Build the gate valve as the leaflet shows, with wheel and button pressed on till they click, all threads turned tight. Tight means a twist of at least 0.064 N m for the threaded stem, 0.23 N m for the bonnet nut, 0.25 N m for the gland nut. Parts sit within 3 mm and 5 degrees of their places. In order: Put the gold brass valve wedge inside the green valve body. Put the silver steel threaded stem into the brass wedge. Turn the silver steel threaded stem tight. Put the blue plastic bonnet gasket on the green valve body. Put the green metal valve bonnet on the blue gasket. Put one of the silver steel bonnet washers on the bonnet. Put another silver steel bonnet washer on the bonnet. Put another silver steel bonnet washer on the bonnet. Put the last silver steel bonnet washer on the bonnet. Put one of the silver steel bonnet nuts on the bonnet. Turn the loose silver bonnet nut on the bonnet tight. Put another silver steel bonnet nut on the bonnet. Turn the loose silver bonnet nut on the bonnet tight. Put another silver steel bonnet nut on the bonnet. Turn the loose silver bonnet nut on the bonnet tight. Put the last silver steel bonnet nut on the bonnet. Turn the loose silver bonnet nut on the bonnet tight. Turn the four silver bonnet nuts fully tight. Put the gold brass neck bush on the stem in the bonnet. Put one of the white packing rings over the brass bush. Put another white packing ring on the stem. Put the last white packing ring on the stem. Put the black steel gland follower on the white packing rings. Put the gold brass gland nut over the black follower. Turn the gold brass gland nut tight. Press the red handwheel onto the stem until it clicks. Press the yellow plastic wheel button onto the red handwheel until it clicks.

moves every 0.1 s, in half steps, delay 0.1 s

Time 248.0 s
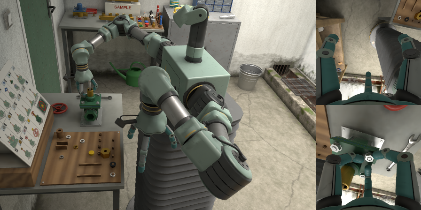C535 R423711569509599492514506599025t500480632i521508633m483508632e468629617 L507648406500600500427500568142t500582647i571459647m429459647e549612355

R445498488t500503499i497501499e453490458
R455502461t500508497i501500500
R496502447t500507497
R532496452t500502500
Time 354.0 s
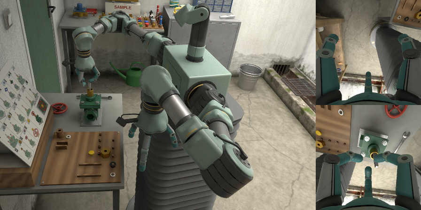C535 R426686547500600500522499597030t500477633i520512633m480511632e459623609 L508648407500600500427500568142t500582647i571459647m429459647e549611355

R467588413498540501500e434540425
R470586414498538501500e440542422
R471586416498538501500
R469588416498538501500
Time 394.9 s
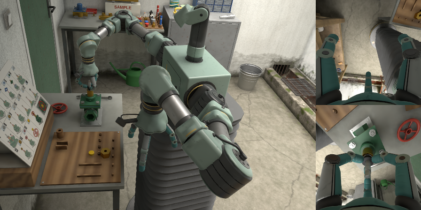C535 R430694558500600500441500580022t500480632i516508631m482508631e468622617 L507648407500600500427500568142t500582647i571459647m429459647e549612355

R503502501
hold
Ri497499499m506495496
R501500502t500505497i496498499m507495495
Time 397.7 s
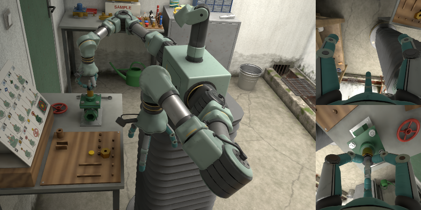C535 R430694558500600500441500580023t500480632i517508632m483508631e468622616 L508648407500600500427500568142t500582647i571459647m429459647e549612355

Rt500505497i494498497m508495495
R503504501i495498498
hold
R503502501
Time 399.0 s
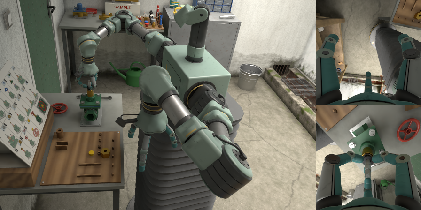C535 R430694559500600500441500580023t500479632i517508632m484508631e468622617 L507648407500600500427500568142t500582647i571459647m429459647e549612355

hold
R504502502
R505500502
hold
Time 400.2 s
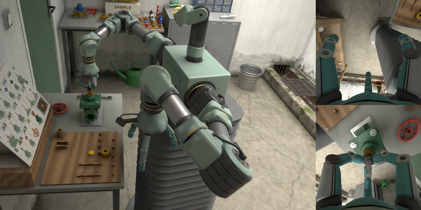C535 R431694558500600500441500580022t500480631i518509633m484507631e468622617 L507648407500600500427500568142t500582647i571459647m429459647e549612355

R503504501m507497496
hold
R503504501
hold
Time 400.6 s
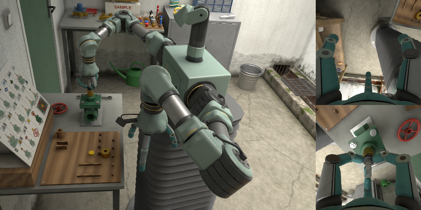C535 R431694558500600500440500580022t500480632i518509632m484508631e468622617 L508648407500600500427500568142t500582647i571459647m429459647e549612355

R503502501
hold
R502498499
R501498497
hold
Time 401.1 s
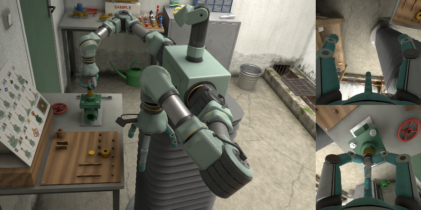C535 R430694558500600500441500580022t500480632i518509632m484508631e468622617 L507648407500600500427500568142t500582647i571459647m429459647e549612355

R498496497
R498494497
hold
R496492498
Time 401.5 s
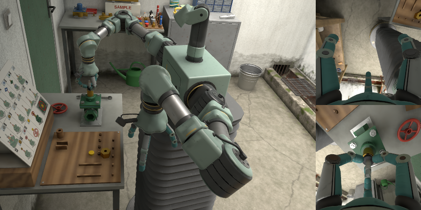C535 R430694558500600500441500580022t500480632i517509632m484508632e468622616 L507648407500600500427500568142t500582647i571459647m429459647e549612355

R497494499
R500496500
hold
R503502501
hold
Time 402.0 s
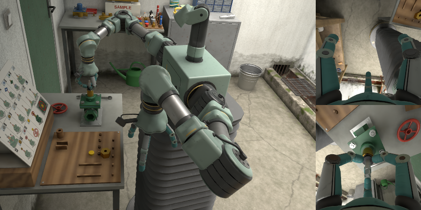C535 R430694558500600500441500580022t500480632i517508632m483507632e468622616 L507648407500600500427500568142t500582647i571459647m429459647e549612355

R502504499
R500504500
R498500501
R498498501
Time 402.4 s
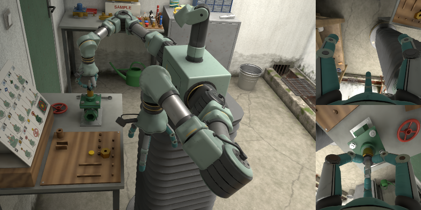C535 R430694558500600500441500580022t500480632i517508631m483508632e468622616 L508648407500600500427500568142t500582647i571459647m429459647e549612355

R500498500
R501500502
hold
R501502502
hold
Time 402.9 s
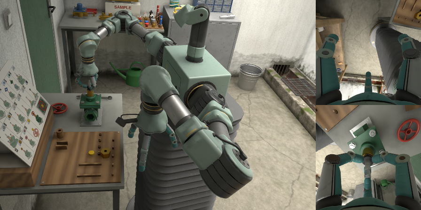C535 R430694558500600500441500580022t500480632i517508631m483508632e468622616 L508648407500600500427500568142t500582647i571459647m429459647e549612355

R499500503i494496497m509498495
R499498503
hold
R501500502
R503502501
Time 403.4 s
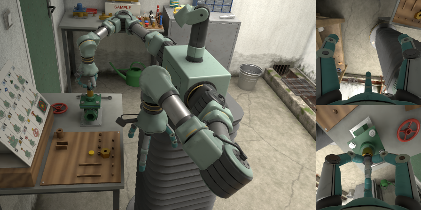C535 R430694558500600500440500580022t500479632i517508632m484509632e468622616 L508648407500600500427500568142t500582647i571459647m429459647e549612355

R503504501m507496494
R501504502
R500500504
R499500507
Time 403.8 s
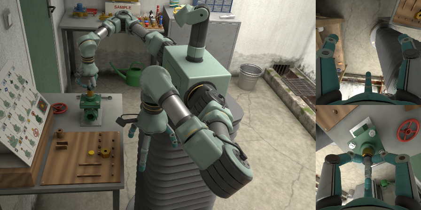C535 R430694558500600500440500580022t500479632i517508631m484509631e468622617 L508648407500600500427500568142t500582647i571459647m429459647e549612355

R499498507
R501496506
R504498502500500500500
hold
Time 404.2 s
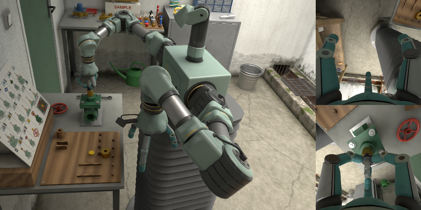C535 R430694559500600500440500580022t500479632i517507632m484509631e468622617 L508648406500600500427500568142t500582647i571459647m429459647e549612355

R503502501t500506497i494498497m506495496
R503502501
R503504501
R502502503
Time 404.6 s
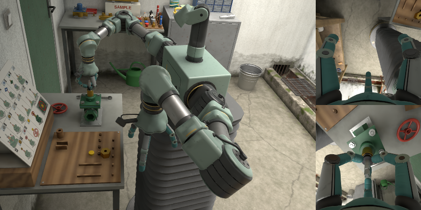C535 R430694559500600500440500580022t500479632i516508632m484508631e468622617 L508648407500600500427500568142t500582647i571459647m429459647e549612355

R503500505
R506498506
R505498504
R506496506
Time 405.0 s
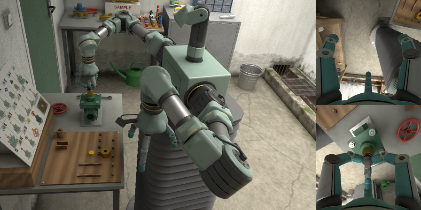C535 R430694559500600500440500580022t500479632i516508632m484508631e469622617 L507648406500600500427500568142t500582647i571459647m429459647e549612355

R505496504
R504500502
R503502501t500509496i492496495m505499499
R503504501
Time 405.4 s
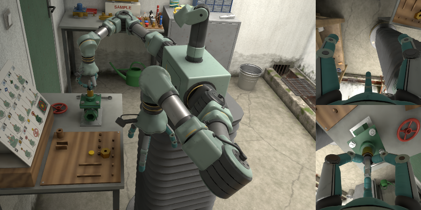C535 R430694559500600500440500580018t500480632i516509632m489504627e469622617 L508648406500600500427500568142t500582647i571459647m429459647e549612355

R504504502
R505504504
R507502508
R505500504
R503500501t500507496i493494496m503498498
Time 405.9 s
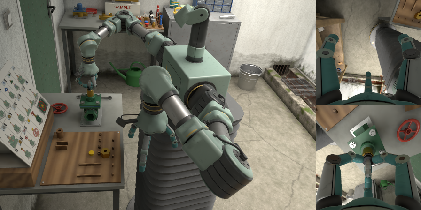C535 R430694559499600500440500580017t500480633i516509632m490505628e469622617 L507648406500600500427500568142t500582647i571459647m429459647e549612355

R503502501
hold
R503504501
R504504502
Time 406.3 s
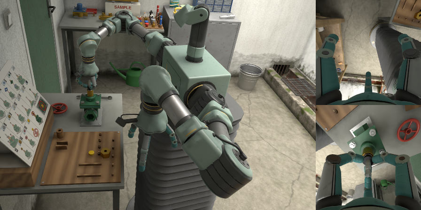C535 R430694559500600500440500580017t500480633i516509632m490505628e468622617 L508648407500600500427500568142t500582647i571459647m429459647e549612355

R507500501
R510500501m503496498
R508498502
R507496501
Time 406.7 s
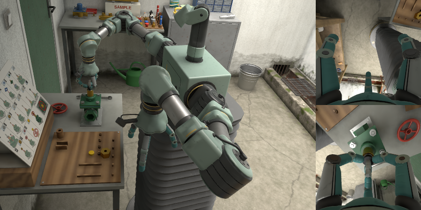C535 R430694558499600500440500580017t500481632i516509632m490505628e469622617 L507648406500600500427500568142t500582647i571459647m429459647e549612355

R504498500
hold
R504502500
hold
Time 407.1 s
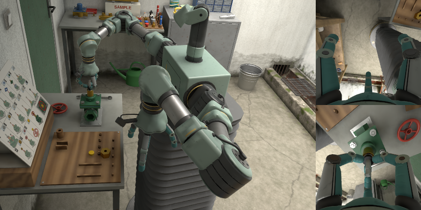C535 R430694558500600500440500580017t500481633i516509633m489505628e468622617 L507648407500600500427500568142t500582647i571459647m429459647e549612355

R503504501
R504502500i493495496m504496496
R506500499
R507498496
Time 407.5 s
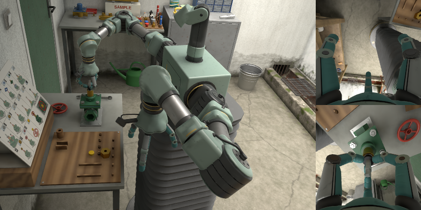C535 R430694558500600500440500580017t500481632i516509632m489505628e468622617 L508648407500600500427500568142t500582647i571459647m429459647e549612355

hold
R505496497
hold
R504498500
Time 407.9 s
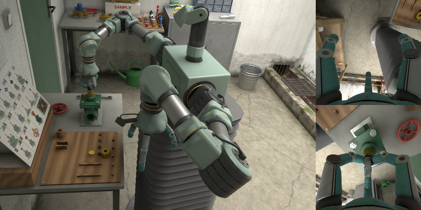C535 R431694558500600500440500580017t500481632i516510633m489505628e468622617 L507648407500600500427500568142t500582647i571459647m429459647e549612355

hold
R504500500
R503502501
hold
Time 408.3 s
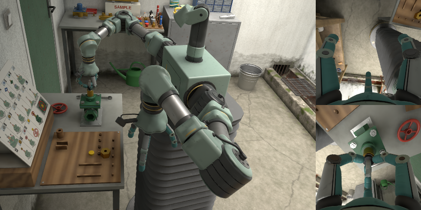C535 R431694558500600500440500580017t500481632i516510633m489505628e468622617 L507648407500600500427500568142t500582647i571459647m429459647e549612355

R503502498
R504500495
R502498495
R501498502t500506497m505495495
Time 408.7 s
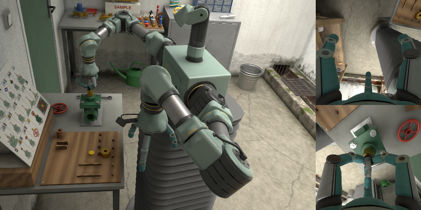C535 R430694558500600500440500580017t500481632i516510633m489505628e468622617 L507648407500600500427500568142t500582647i571459647m429459647e549612355

R502500503
hold
R503502501
R503504501i494495497
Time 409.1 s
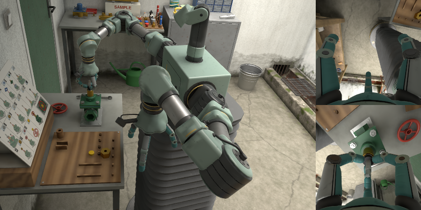C535 R430694558500600500440500580017t500481632i516509632m489505628e468622617 L508648406500600500427500568142t500582647i571459647m429459647e549612355

R502502499
R499500498
hold
R498498497
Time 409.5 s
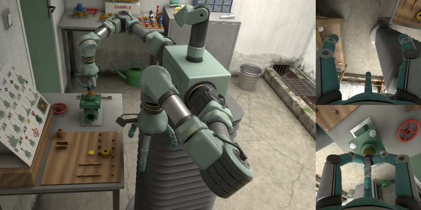C535 R430694558500600500440500580017t500481633i516509632m488505628e468622617 L508648407500600500427500568142t500582647i571459647m429459647e549612355

R496496498t500505497
hold
R496496498
R497494499
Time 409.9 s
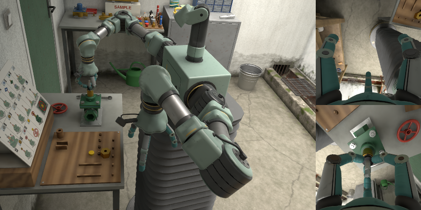C535 R430694558500600500440500580017t500481633i515508633m487504628e467622616 L507648407500600500427500568142t500582647i571459647m429459647e549612355

R500496500
R503498501t500506497i495498498m508496495
R503500501
R502502499
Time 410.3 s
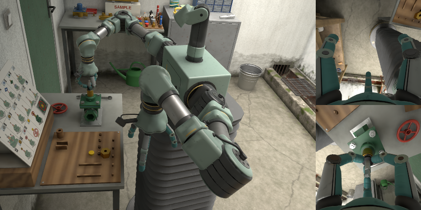C535 R430693558500600500440500580017t500481633i515508633m487504629e468622616 L507648407500600500427500568142t500582647i571459647m429459647e549612355

R500504500t500505497i496498497m507497495
R498502501t500506497i495498497m507496495
R498500501
R498498504
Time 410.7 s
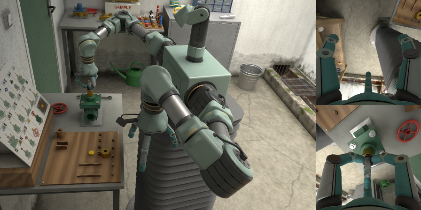C535 R430694558500600500440500580017t500481633i515508633m487504628e467622616 L508648407500600500427500568142t500582647i571459647m429459647e549612355

R499498503
R501500502
Rm508496494
R503502501
R501504502
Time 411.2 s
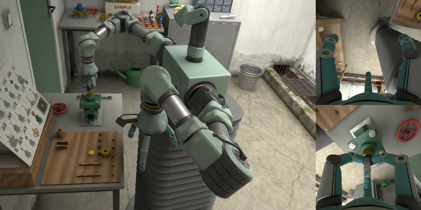C535 R430694558500600500440500580017t500481633i515508633m487504628e468622616 L508648407500600500427500568142t500582647i571459647m429459647e549612355

R499502503
R498500505
hold
R498498504
Ri495499498
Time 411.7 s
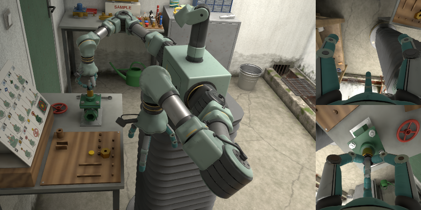C535 R430694558500600500440500580017t500481633i515508633m487504628e468622616 L508648406500600500427500568142t500582647i571459647m429459647e549612355

hold
hold
hold
R499500503
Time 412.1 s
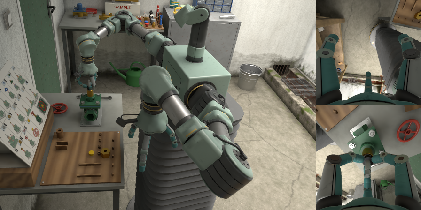C535 R429694558500600500440500580017t500481633i515508633m487504628e468622616 L508648406500600500427500568142t500582647i571459647m429459647e549612355

R499502503
R499506503
R499510503
R499512503
R499498503m506496496
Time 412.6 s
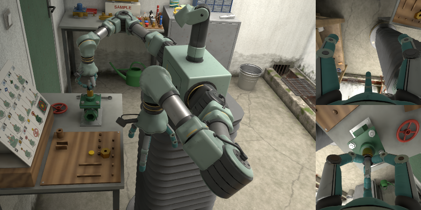C535 R429694558500600500440500580017t500481633i515509632m487504628e468623616 L508648406500600500427500568142t500582647i571459647m429459647e549612355

hold
Ri495499499m508495495
hold
hold
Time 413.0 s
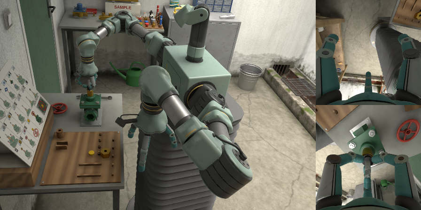C535 R429694558500600500440500580017t500481633i515509633m487504628e468622616 L507648406500600500427500568142t500582647i571459647m429459647e549612355

hold
R499496503
R499492503
R499488503
